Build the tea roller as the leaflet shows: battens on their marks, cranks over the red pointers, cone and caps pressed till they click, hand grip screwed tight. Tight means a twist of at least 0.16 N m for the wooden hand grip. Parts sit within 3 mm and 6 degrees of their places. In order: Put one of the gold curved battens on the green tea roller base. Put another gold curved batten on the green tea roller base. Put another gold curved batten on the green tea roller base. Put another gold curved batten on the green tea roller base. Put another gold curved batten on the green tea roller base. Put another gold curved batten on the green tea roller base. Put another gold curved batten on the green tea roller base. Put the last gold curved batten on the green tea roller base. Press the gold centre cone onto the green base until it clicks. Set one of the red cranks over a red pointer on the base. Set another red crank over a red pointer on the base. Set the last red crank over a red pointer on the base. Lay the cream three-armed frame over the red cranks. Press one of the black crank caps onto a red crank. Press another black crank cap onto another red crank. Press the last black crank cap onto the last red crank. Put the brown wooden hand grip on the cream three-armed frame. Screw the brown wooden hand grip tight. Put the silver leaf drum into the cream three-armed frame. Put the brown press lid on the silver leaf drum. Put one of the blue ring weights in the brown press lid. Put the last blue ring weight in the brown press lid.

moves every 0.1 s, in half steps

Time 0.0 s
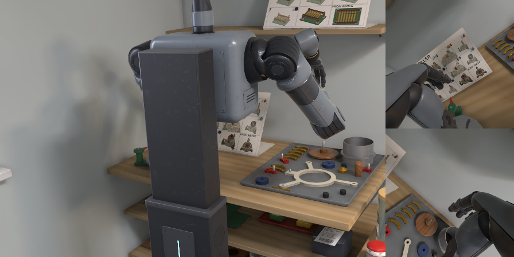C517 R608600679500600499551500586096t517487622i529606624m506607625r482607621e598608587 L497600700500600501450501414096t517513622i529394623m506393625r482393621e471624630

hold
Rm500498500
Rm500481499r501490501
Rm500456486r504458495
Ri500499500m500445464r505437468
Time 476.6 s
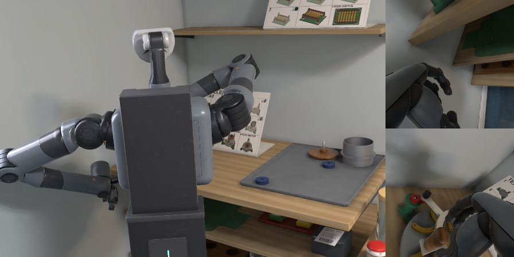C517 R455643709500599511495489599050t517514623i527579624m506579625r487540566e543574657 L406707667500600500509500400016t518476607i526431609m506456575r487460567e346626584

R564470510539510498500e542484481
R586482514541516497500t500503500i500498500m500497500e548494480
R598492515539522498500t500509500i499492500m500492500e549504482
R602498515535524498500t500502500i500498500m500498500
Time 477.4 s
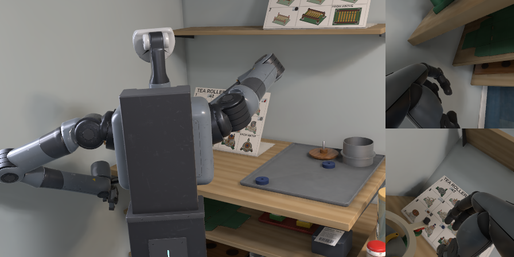C517 R495638717513584552522446582036t517521623i526573624m506572624r487540567e564574647 L406707667500600500509500400016t518476607i526431609m506456575r487460567e346626584

R602502511499526498500t500503500i500496500m500496500e543502469
R601502509499526498500t500504500i500496500e542502467
R600504507500526500500t500510498i500495499m500495499r500500498e537504467
R601504504500526500500t500501500i500498500m500499500r500500499e535504467
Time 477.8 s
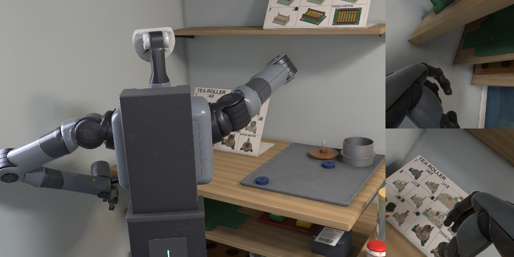C517 R518638719523585548537447576026t517526623i525568624m506568624r487540567e573575640 L406707667500600500509500400016t518476607i526431609m506456575r487460567e346626584

R599504501500526500500t500504500i500498500m500498500e532500466
R601504500499526498500t500497501i500501501m500501501r500500501e528504468
R600504498501526497500i500501500e528504468
R601506495502526499500m500501500e526504467
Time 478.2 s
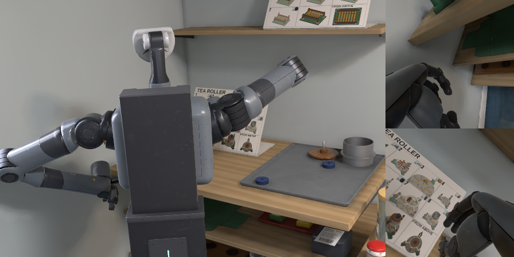C517 R541639718532584543551447567024t517527624i525568625m506567625r487540567e580575632 L406707667500600500509500400016t518476607i526431609m506456575r487460567e346626584

R602506493500526500500e525504465
R602506493500526500500e520506469
R601506491500526500500e518504470
R599508487500526500500
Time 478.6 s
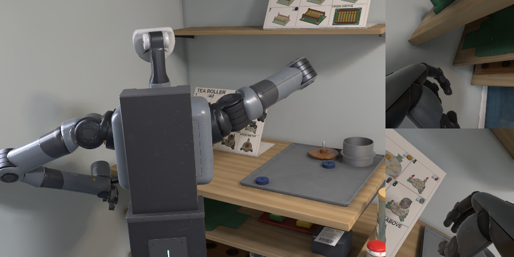C517 R564641717540585536564447556026t517526624i525568624m506568624r487540567e585576624 L406707667500600500509500400016t518476607i526431609m506456575r487460567e346626584

R598508486499526498500
R600508485499526498500
R601508482500526500500
R598510481500526500500e510500479
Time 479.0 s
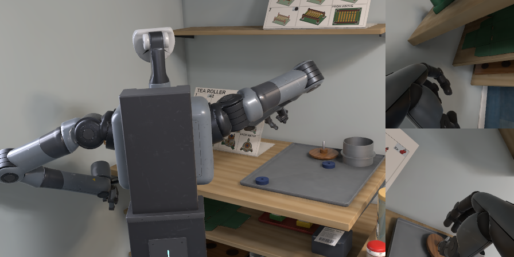C517 R586643713546585527573447543026t517526624i525568624m506568624r487540567e589578618 L406707667500600500509500400016t518476607i526431609m506456575r487460567e346626584

R596510478502526499500
R596510478502526499500
R599512474499526498500
R598512472499526498500
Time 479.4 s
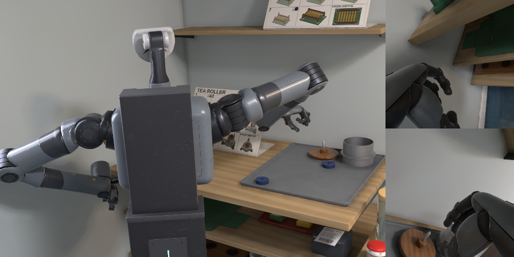C517 R608645707551585517580447527026t517526624i525568624m506568624r487540567e591579614 L406707667500600500509500400016t518476607i526431609m506456575r487460567e346626584

R596514469500526500500
R594514468500524500500
R593516466500524500500
R590520465500524500500
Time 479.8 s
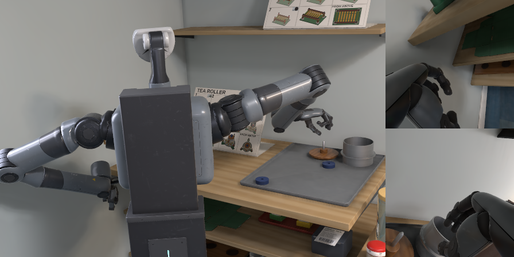C517 R629648700552585507584447511026t517526624i525568624m506568624r487540567e592581612 L406707667500600500509500400016t518476607i526431609m506456575r487460567e346626584

R580522468502520499500
R567522473501516497500
R547522478499510498500
R527522486500506500500
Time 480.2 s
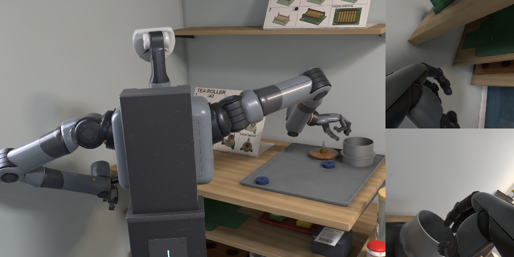C517 R644654694553585501585447501026t517526624i525568624m506568624r487540567e593583612 L406707667500600500509500400016t518476607i526431609m506456575r487460567e346626584

R512512494
hold
hold
hold
R499506512498502501500
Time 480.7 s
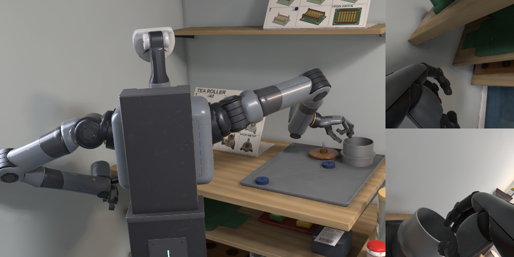C517 R646655693553585501585447500026t517526624i525568624m506568624r487540567e593584613 L406707667500600500509500400016t518476607i526431609m506456575r487460567e346626584

R501514520
R501524520500502500500
R501530511500502500500
R500530504
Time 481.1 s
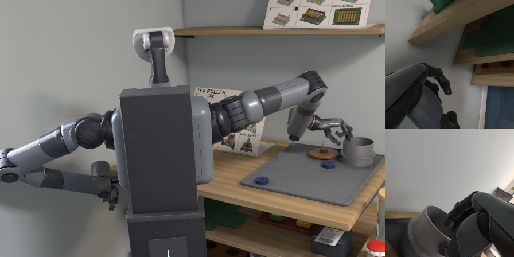C517 R646660697553585499585447499026t517526624i525568624m506568624r487540567e591587618 L406707667500600500509500400016t518476607i526431609m506456575r487460567e346626584

R500526500
R500520500e494504514
R500516500
R498508501
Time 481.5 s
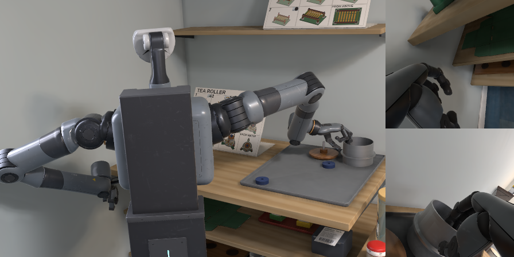C517 R646665697553585499585447499026t517526624i525568624m506568624r487540567e590588621 L406707667500600500509500400016t518476607i526431609m506456575r487460567e346627584

hold
hold
Rt500505500i500496500m500495500
hold
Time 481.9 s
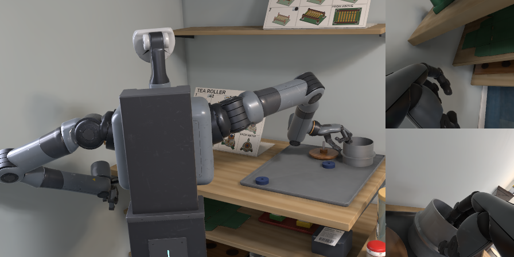C517 R646665697553585499585447499022t517528624i525566624m506565624r487540567e590588621 L406707667500600500509500400016t518476607i526431609m506456575r487460567e346626584

Rt500505500i500496500
Rt500505500i500496500m500495500
Rt500504500i500496500m500495500
Rt500504500i500496500m500495500
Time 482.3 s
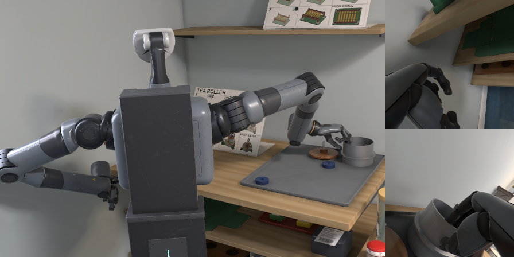C517 R646665697553585499585447499011t517534624i525561624m506560625r487540567e590588621 L406707667500600500509500400016t518476607i526431609m506456575r487460567e346626584

Rt500505500i500496500m500500499
Ri500496500m500501500
Rt500505500
Rt500505500i500501500
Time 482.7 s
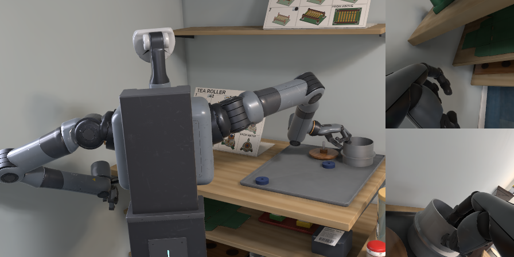C517 R646665697553585499585447499005t517539624i525559625m506561625r487540567e590588621 L406707667500600500509500400016t518476607i526431609m506456575r487460567e346626585

Rt500502500i500498500m500499500
Rt500505497i500495498m500496498r500500499
Rt502514493i499489496m500492496r500500497
Rt503523489i499485494m500488494
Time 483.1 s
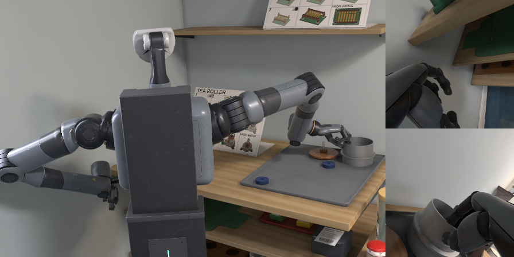C517 R646665697553585499585447499000t517543622i524558624m506559624r487540565e590588621 L406707667500600500509500400016t518476607i526431609m506456575r487460567e346626585

Rm500489495r500500497
Rr500500497
Rr500500497
Rr500500497
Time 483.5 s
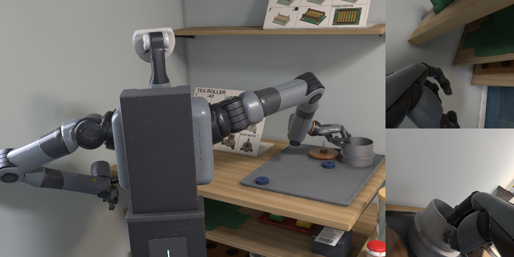C517 R646665697553585499585447499000t517544622i524557624m506558624r487540561e590588621 L406707667500600500509500400016t518476607i526431609m506456575r487460567e346626584

R500490500r500500497
R498476501
R495456503r500501498
R488436506
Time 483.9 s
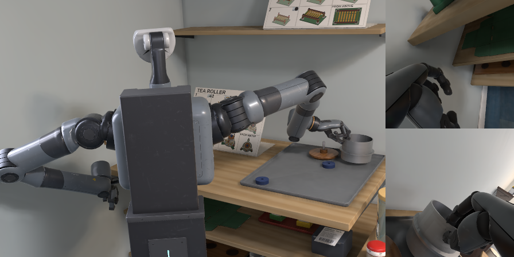C517 R645659697552585499585448499000t517544622i524558624m506558624r487541558e591587619 L406707667500600500509500400016t518476607i526431609m506456575r487460567e346626584

R488442504
R492470502r500501499
R498492501
hold
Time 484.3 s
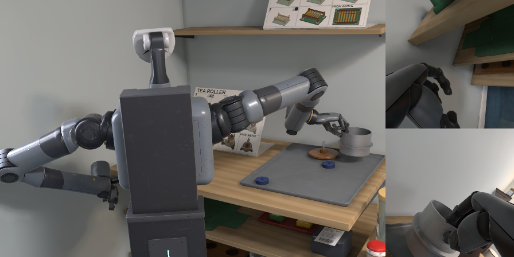C517 R644653698552585499585448499000t517544622i524558624m506558624r487542557e591584617 L406707667500600500509500400016t518476607i526431609m506456575r487460567e346626584

Rr500501499
hold
hold
R499496498
